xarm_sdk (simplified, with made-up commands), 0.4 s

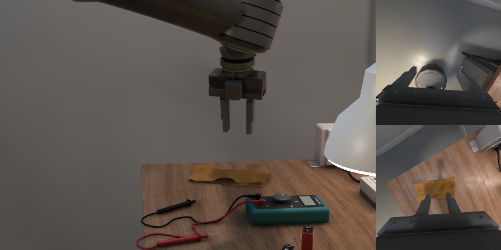R 400 -652 869, 16 -7 -98, -50 -86 -2, 39. L 592 -68 961, 0 0 -100, 0 -100 0, 110. Camera -834 -280 1190, 95 -20 -24, -21 -98 0
right.set_servo_cartesian([399.6, -652.3, 868.6, -178.8, -9.9, -30.4])
right.set_gripper_position(303)
left.set_servo_cartesian([592.3, -68.4, 961.3, -180.0, 0.1, 0.1])
left.set_gripper_position(850)

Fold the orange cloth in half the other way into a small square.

right.set_servo_cartesian([382.5, -700.5, 800.3, -176.7, -4.1, -26.6])
left.set_servo_cartesian([592.4, -69.2, 961.2, -180.0, 0.1, 0.1])
